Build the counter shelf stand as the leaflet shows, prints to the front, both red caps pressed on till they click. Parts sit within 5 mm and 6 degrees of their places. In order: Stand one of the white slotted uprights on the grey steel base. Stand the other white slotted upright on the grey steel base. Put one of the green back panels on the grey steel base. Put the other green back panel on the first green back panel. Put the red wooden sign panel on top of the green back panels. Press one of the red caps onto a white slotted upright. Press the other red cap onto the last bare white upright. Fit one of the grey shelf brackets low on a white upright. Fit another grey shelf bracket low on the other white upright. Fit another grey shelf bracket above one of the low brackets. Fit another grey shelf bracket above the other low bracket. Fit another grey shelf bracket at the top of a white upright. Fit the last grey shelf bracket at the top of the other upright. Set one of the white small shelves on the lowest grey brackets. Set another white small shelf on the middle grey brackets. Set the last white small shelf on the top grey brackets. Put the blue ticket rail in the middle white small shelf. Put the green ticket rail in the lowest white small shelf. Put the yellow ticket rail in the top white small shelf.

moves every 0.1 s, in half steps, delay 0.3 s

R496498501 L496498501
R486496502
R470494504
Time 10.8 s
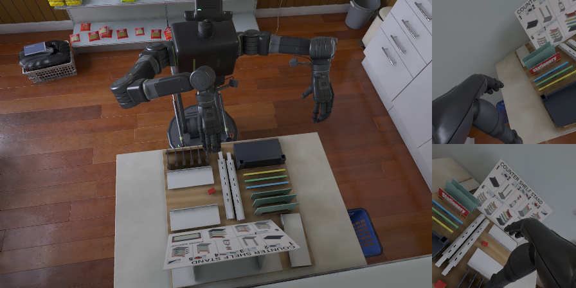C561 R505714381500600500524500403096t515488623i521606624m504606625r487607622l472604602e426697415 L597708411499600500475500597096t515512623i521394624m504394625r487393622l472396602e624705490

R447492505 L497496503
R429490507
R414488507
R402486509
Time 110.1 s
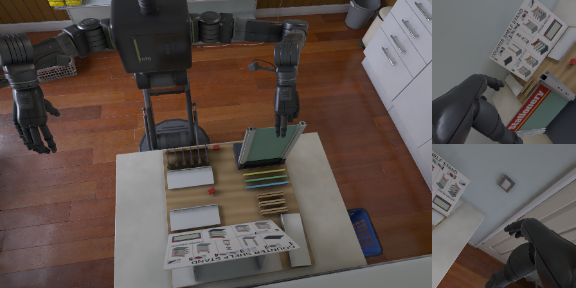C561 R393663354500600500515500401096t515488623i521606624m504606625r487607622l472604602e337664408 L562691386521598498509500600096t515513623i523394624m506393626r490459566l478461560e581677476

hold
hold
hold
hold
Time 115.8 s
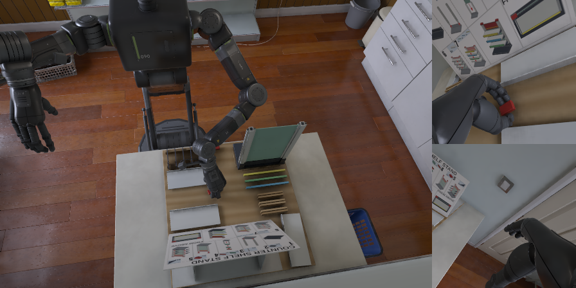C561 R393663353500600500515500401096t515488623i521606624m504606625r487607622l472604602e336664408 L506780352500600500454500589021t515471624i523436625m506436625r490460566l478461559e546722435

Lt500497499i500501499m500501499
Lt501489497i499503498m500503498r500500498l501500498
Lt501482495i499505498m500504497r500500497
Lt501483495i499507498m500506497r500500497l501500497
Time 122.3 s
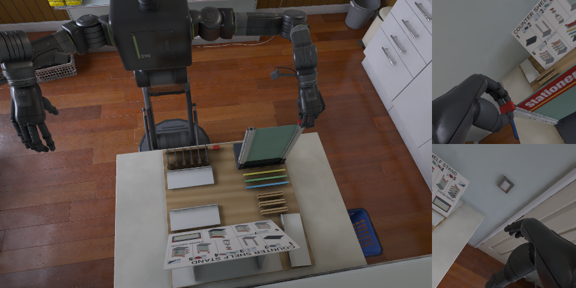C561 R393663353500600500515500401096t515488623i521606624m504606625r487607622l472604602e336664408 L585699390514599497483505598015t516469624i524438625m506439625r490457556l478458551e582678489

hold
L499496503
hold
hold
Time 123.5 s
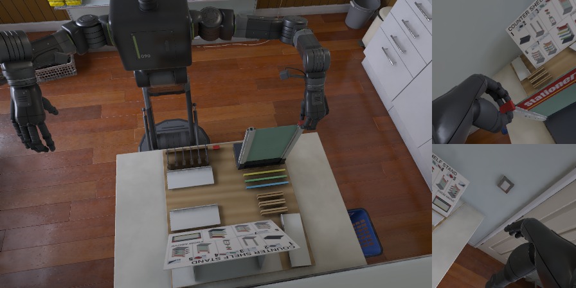C561 R393663353500600500515500401096t515488623i521606624m504606625r487607622l472604602e336664408 L586700390504600504483497599014t516468624i523439625m506439625r490457556l478458551e582679485

L501522502
L500526500
L502528499
hold
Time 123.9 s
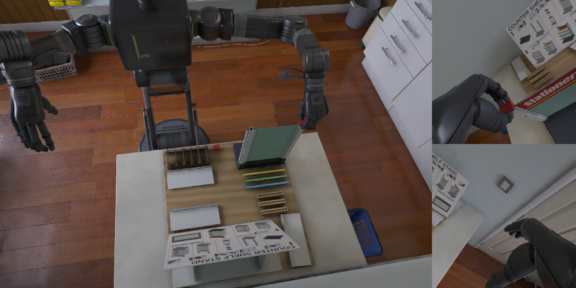C561 R392663354500600500515500401096t515488623i521606624m504606625r487607622l472604602e336664408 L585701390505600504483497599014t516468624i523439625m506439625r490457556l478458551e582679485

L502500499503500501500
hold
hold
hold
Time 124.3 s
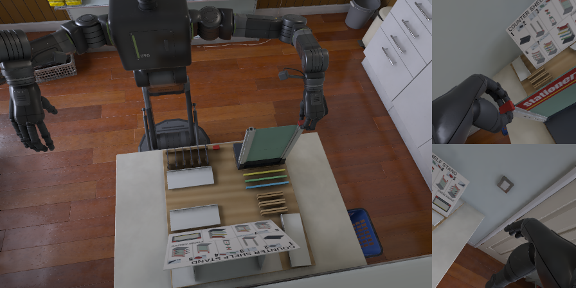C561 R392663354500600500515500401096t515488623i521606624m504606625r487607622l472604602e336664408 L585701390505600503483498599014t516468624i523439625m506440624r490457556l478458551e582679485

hold
hold
L499502503502500499500t503468486i498517494m500516493
L499500503t502475490i499513495m500512494
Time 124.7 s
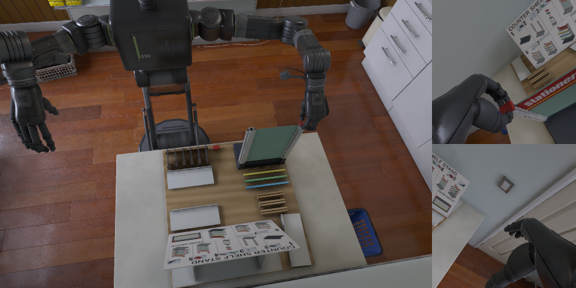C561 R393663353500600500515500401096t515488623i521606624m504606625r487607622l472604602e336664408 L586701389504600504483497599014t516468624i523439625m506439625r490457556l478458551e582679484

Lt501491498i500504499m500504499
Lt500501500i500499500m499500500
Lt500501500i499499500m499499500
Lt500501500i499498500m499498500
Lt500501500i500497500m500497500
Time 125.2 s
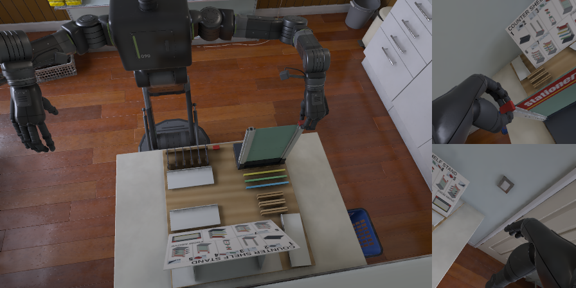C561 R393663353500600500515500401096t515488623i521606624m504606625r487607622l472604602e336664408 L586700390504600504483497599016t516469624i523439625m506439625r490457556l478458551e582679484

Lt500505500i500494500m500494500r500501501l500501501
Lm501494500r500502504
Li501497500l500501504
Li501499500r500501507l500501503
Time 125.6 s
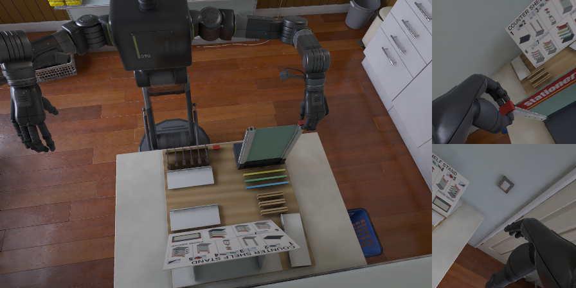C561 R393663353500600500515500401096t515488623i521606624m504606625r487607622l472604602e336664408 L586701390504600505483496599021t516471624i523436625m505436625r490457556l478458551e582679484

Ll501501506
Lr500500504l501500503
Lr500500502l500500503
Lr500500502l500500502
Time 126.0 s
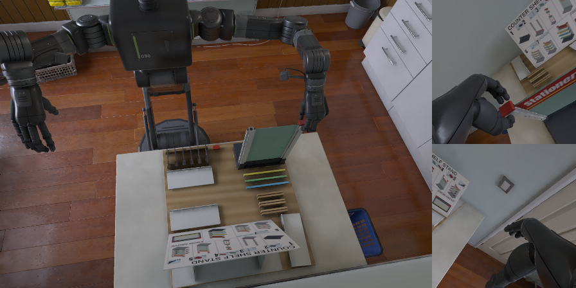C561 R393663353500600500515500401096t515488623i521606624m504606625r487607622l472604602e336664408 L586701390504600505483496599030t516476624i524431625m506431625r490459562l478460554e582679484

hold
Lt499500500
L498492501
L498484501
L498472501
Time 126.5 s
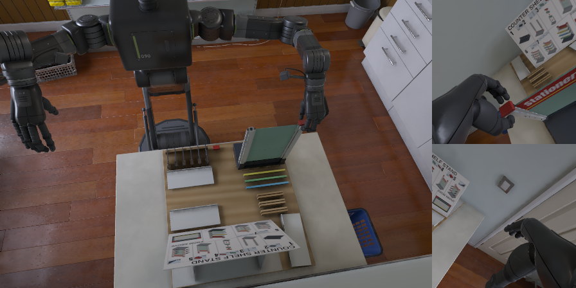C561 R393663353500600500515500401096t515488623i521606624m504606625r487607622l472604602e336664408 L586701390504600505483496599030t515476624i524431625m506431625r490459566l478460559e582679484

L499460503
L496456501
L489460499
L474472498
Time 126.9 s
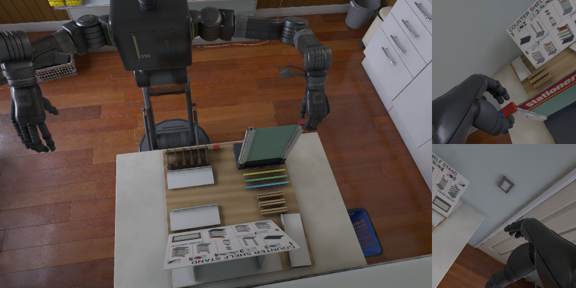C561 R393663353500600500515500401096t515488623i521606624m504606625r487607622l472604602e336664408 L586696390504600505483496599030t515476624i524431625m506431625r490459566l478460559e582679482

L456488495
L441502492
L436510492
L443512493
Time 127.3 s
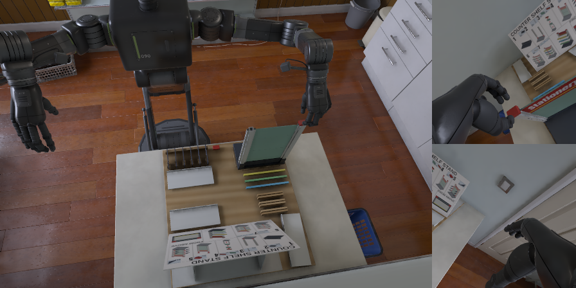C561 R393663353500600500515500401096t515488623i521606624m504606625r487607622l472604602e336664408 L581691389504600504483496599030t515476624i524431625m506431625r490459566l478460559e582679479

L452510495
L467506496
hold
hold
